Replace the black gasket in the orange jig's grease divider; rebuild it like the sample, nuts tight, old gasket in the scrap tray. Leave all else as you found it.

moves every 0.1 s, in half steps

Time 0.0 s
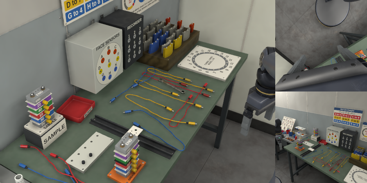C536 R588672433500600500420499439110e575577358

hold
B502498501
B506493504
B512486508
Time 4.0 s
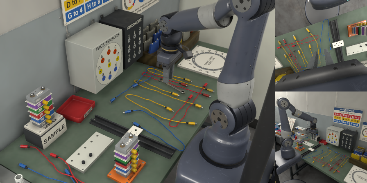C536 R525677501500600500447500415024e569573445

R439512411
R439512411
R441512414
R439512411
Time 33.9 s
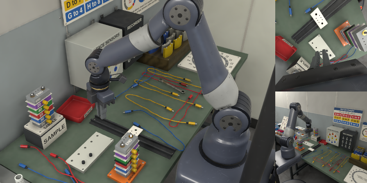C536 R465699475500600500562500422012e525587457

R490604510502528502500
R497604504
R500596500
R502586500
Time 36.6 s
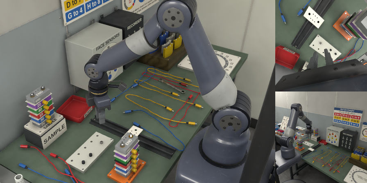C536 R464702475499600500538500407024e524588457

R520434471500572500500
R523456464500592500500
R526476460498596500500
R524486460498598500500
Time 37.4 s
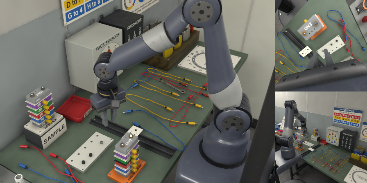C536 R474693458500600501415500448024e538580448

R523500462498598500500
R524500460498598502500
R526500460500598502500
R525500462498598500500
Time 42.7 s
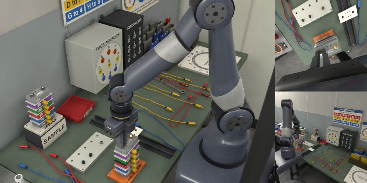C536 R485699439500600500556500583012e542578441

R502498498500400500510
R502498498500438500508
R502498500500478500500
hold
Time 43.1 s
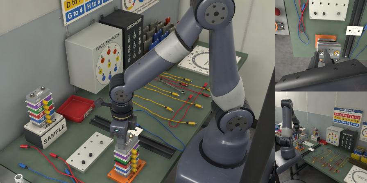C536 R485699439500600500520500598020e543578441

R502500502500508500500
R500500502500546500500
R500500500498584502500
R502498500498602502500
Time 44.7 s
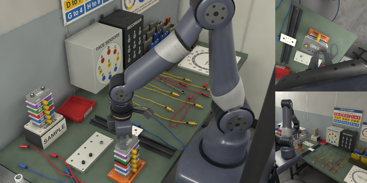C536 R485699439500600500509500400020e542578441

R502498502500606500500
R502498500498606502500
R502500500498606502500
R502500500500606500500
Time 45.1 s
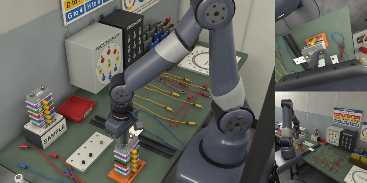C536 R485699439500600500434500424020e543578441

R500500502500608500500
R500498502500608502500
R502498500498606502500
R502498500498606500500
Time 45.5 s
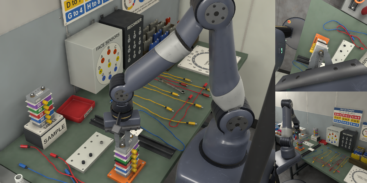C536 R485699439500600500400500495020e543578441

R502500500500606500500
R502500500500608500500
R502500500500600502500
R500498502500560502500
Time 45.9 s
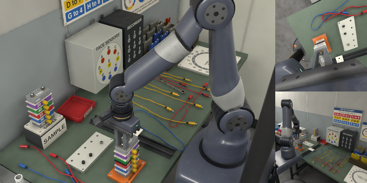C536 R485699439500600500420500560020e543578441

R502498502500522500500
hold
R502500500500500500480
hold
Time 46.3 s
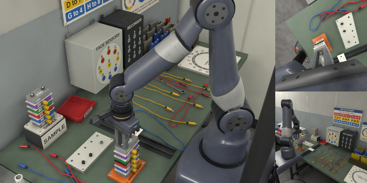C536 R485699439500600500426500567014e543578441

hold
hold
R502498500500492500500
R502498500500454500500
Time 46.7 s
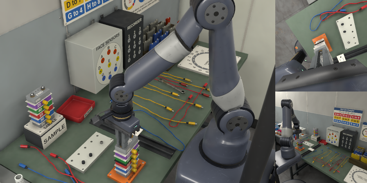C536 R485699439500600500422500562012e543578441

R502498500500414500500
R500498500500398500500
R500498502500394500500
R500498502500394500500
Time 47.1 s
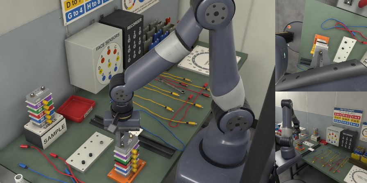C536 R485699439500600500400500490012e543578441

R500498502502396500500
R500498502502394500500
R500498502502392500500
R500498502500394500500
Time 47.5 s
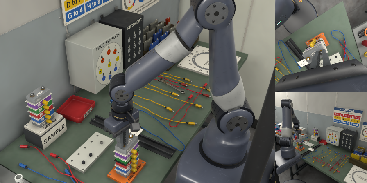C536 R485699439500600500438500421012e543578441

R500498500500394500500
R500498500502394500500
R500498500502392500500
R500498500502392500500
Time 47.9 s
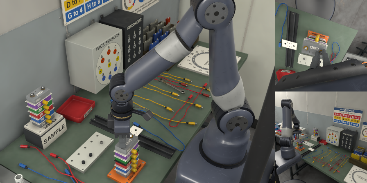C536 R485699439500600500503500400012e543578441

R500498500502392500500
R500498500500392500500
R500498500500394500500
R500498500500396500500
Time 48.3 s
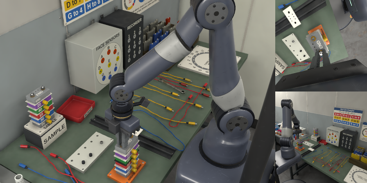C536 R485699439500600500581500442012e543578441

R500498500502394500500
R500498500502394500500
R500498500500392500500
R500498500500392500500
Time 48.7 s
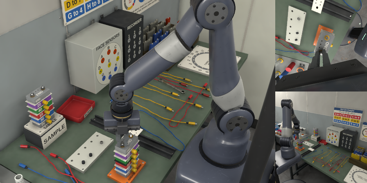C536 R485699439500600500598500518012e543578441

R500498500500392500500
R500498500500394500500
R500498500502396500500
R500498500502394500500
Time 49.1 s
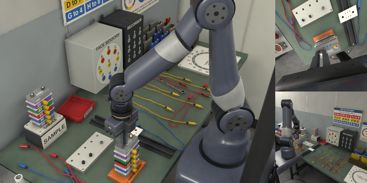C536 R485699439500600500555500583012e543578441

R500498500500400500500
R502498500500438500500
hold
hold
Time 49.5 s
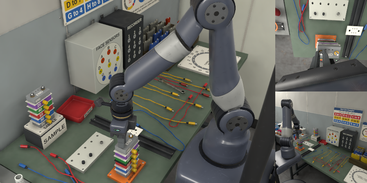C536 R485699439500600500521500598012e543578441

R502498500500500500500
hold
R502498500500500500510
R502498500500500500508
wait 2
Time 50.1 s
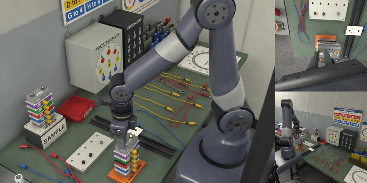C536 R485699439500600500521500598020e543578441

R500500500500508500500
R500500500500544500500
R502500502500584500500
R502500502498604502500
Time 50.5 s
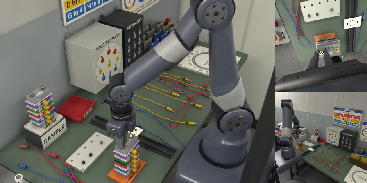C536 R485699439500600500542500591020e543578441

R502500500498606502500
R502498500500604500500
R502498500500606500500
R502498502500608500500
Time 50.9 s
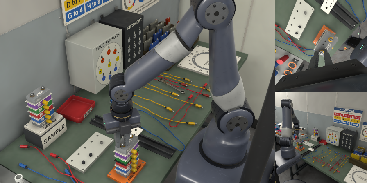C536 R485699439500600500597500523020e543578441

R502500502498606500500
R502500500498606500500
R502500500500606500500
R502498500500608500500
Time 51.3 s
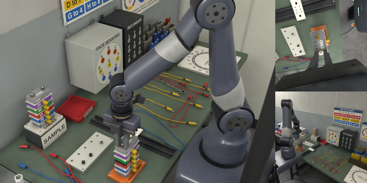C536 R485699439500600500584500446020e543578441

R500498502500608502500
R500498502500606502500
R502500500498606500500
R502500500498604500500
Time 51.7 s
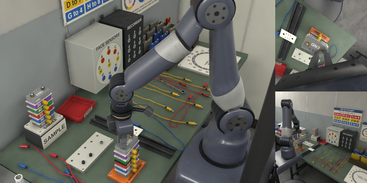C536 R485699439500600500519500402020e543578441

R502500500500606500500
R502498500500606502500
R502498502498608502500
R502500502498606500500
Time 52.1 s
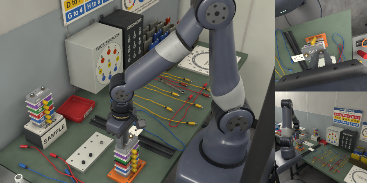C536 R485699439500600500442500418020e543578441

R500500500500606500500
R500500500500606500500
R502498500498608502500
R502498502498608502500
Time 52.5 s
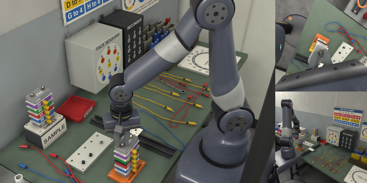C536 R485699439500600500401500486020e543578441

R502498502500604500500
R502500500500606500500
R502500500500598500500
R502500500500562500500
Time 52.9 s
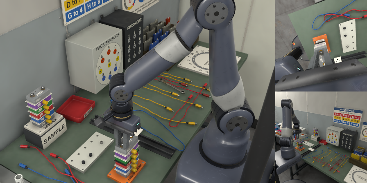C536 R485699439500600500420500560020e543578441

hold
hold
R502498502500500502480
hold
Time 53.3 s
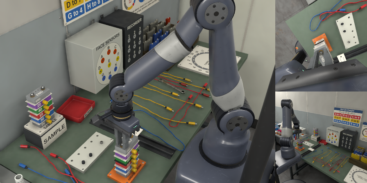C536 R485699439500600500426500567020e543578441

R502498500500500500500
hold
R500500500500492500500
R500500500500456500500
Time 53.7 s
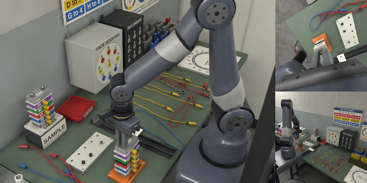C536 R485699439500600500424500565012e543578441

R500500500500416500500
R500500500500396500500
R500500500500394500500
R500500500502394500500
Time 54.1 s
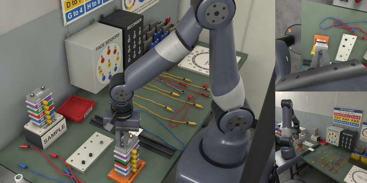C536 R485699439500600500401500510012e543578441

R500500500502394500500
R500500500500392500500
R500500500500394500500
R500500500502394500500
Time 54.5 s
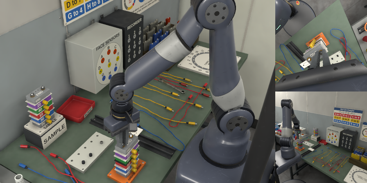C536 R485699439500600500424500435012e543578441

R500500500502396500500
R500500500500394500500
R500500500500392500500
R500500500502392500500
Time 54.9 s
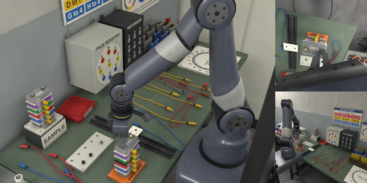C536 R485699439500600500504500400012e543578441

R500500500502394500500
R500500500502394500500
R500500500502394500500
R500500500502392500500
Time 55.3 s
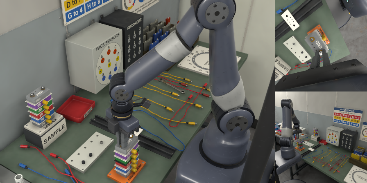C536 R485699439500600500575500434012e543578441

R500500500500394500500
R500500500500392500500
R500500500502396500500
R500500500502394500500
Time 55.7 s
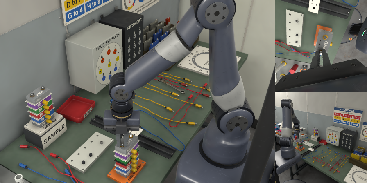C536 R485699439500600500600500507012e543578441

R500500500502392500500
R500500500500394500500
R500500500500394500500
R500500500500396500500
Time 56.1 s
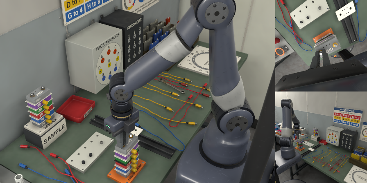C536 R485698439500600500563500578012e543578441

R500500500500402500500
R500500500502438500500
hold
hold
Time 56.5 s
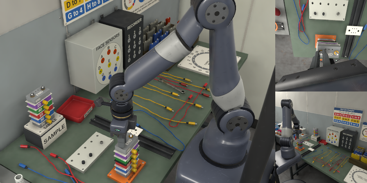C536 R485698439500600500521500598012e543578441

hold
R500500500500500500510
R500500500500500500508
hold
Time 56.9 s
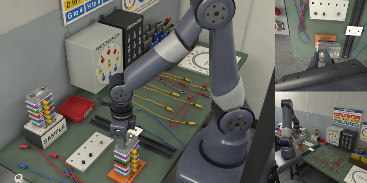C536 R485699439500600500520500598020e543578441

hold
R502498502500524502500
R502498502500566502500
R502500502498594500500
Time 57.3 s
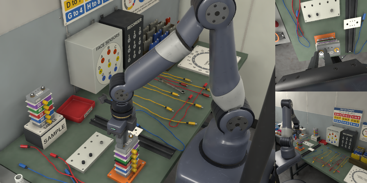C536 R485698439499600500542500591020e543578441

R502500500498604500500
R502498500500602500500
R502498500500604500500
R502500500500602502500
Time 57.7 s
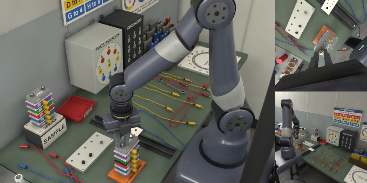C536 R485698439500600500597500526020e543578441

R502500502500604502500
R502498502498604500500
R500498500498604500500
R500500500500606500500
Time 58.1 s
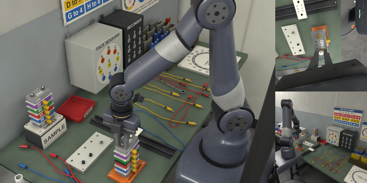C536 R485698439500600500591500459020e543578441

R502500500500606500500
R502500502498604502500
R502500502498604502500
R502498500500604500500
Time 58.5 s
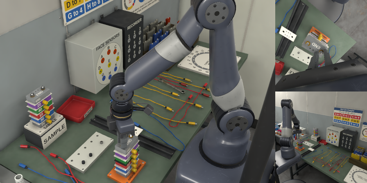C536 R485699439500600500525500403020e543578441

R502498500500604500500
R502500500498578500500
R502500502498538500500
hold
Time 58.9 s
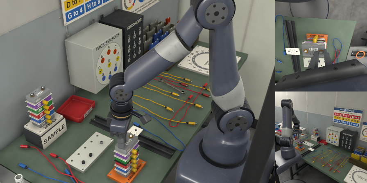C536 R485699439500600500479500402020e543578442

hold
R502498500500500500480
hold
hold
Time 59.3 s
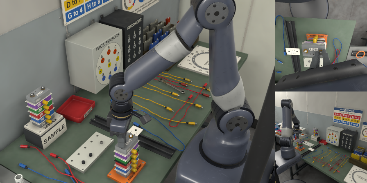C536 R485698439500600500479500402012e543578441

hold
R500500500500476500500
R500500500500434500500
R500500500502406500500
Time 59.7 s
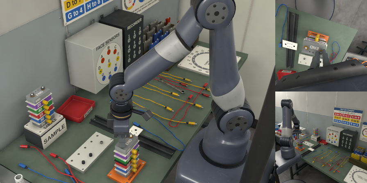C536 R485698439500600500511500401012e543578441

R502500500502398500500
R502500500500396500500
R502500500500396500500
R502500500502394500500
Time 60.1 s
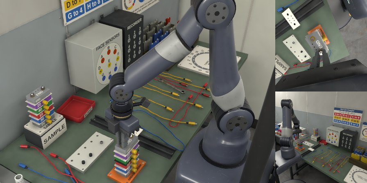C536 R485698439500600500578500438012e543578441

R500500502502394500500
R500500502500398500500
R500500502500398500500
R500500502502394500500
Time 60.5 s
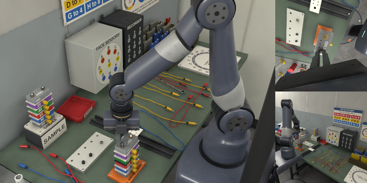C536 R485698439500600500599500511012e543578442

R500500502502396500500
R500500502500398500500
R500500502500396500500
R502500500502396500500
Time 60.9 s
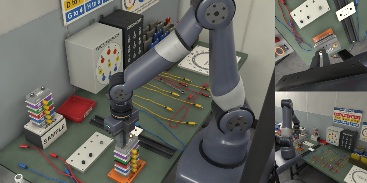C536 R485698439500600500569500572012e543578442

R500500500502398502500
R502498500500420500500
R500494502500462500500
R500494502
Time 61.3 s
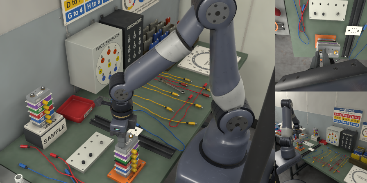C536 R485698439500600500520500598012e543578441

hold
hold
R502486502500502500500
R499472504500510500500
R489474516500534502500
